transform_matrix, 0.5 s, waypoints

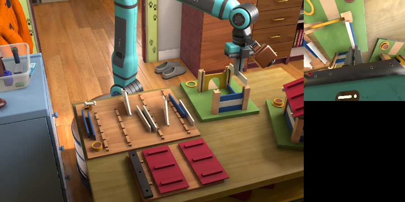R 603 245 143, 6 -1 -100, 25 97 1, 5. Camera 1525 -630 839, -73 39 -56, 47 88 -1
matrix: -0.967 0.247 0.064 0.603 0.247 0.969 -0.010 0.245 -0.065 0.007 -0.998 0.143; gripper: 0.005

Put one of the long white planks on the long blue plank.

matrix: -0.968 0.250 0.004 0.603 0.250 0.968 0.003 0.245 -0.003 0.004 -1.000 0.123; gripper: 0.000
